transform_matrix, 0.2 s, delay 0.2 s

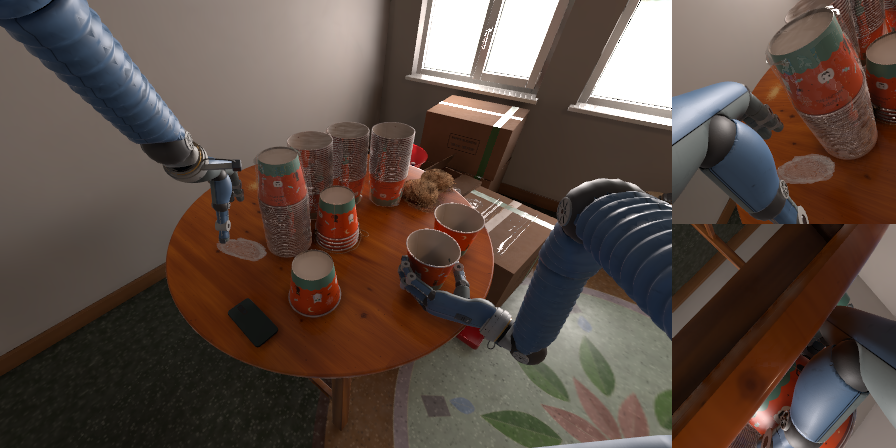R 707 -350 829, 99 5 15, -3 100 -8, 129, tips 26 -1 198, 37 153 199, 7 154 199, -22 158 194. L 794 238 1004, 0 0 -100, -100 0 0, 154, tips 26 17 196, 37 -167 198, 7 -168 200, -22 -169 194. Head -5 39. Camera 108 -9 1517, 77 -6 -64, -8 -100 0
right matrix: 0.158 -0.034 0.987 0.707 -0.074 0.996 0.046 -0.350 -0.985 -0.080 0.155 0.829; gripper: 0.129; thumb: 0.026 -0.001 0.198; index: 0.037 0.153 0.199; middle: 0.007 0.154 0.199; ring: -0.022 0.158 0.194
left matrix: 0.001 -1.000 -0.003 0.794 -1.000 -0.001 0.002 0.238 -0.002 0.003 -1.000 1.004; gripper: 0.154; thumb: 0.026 0.017 0.196; index: 0.037 -0.167 0.198; middle: 0.007 -0.168 0.200; ring: -0.022 -0.169 0.194
head: -0.079 0.685

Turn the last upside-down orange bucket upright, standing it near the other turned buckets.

right matrix: 0.154 -0.034 0.988 0.707 -0.073 0.996 0.046 -0.350 -0.985 -0.079 0.151 0.829; gripper: 0.153; thumb: 0.026 -0.018 0.196; index: 0.037 0.162 0.200; middle: 0.007 0.168 0.199; ring: -0.022 0.167 0.194
left matrix: 0.001 -1.000 -0.002 0.794 -1.000 -0.001 0.003 0.238 -0.003 0.002 -1.000 1.005
